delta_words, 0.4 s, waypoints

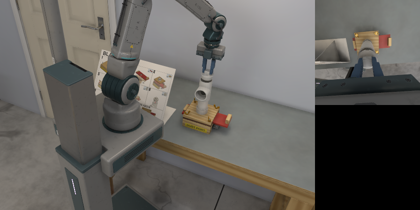R 236 646 1139, 0 100 0, 90 0 -44, 23. Base. Camera 944, 1 59 80, 100 -2 0

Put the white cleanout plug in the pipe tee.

R left 1 down 6 away 1 tipaway 0 close 11 B500500500
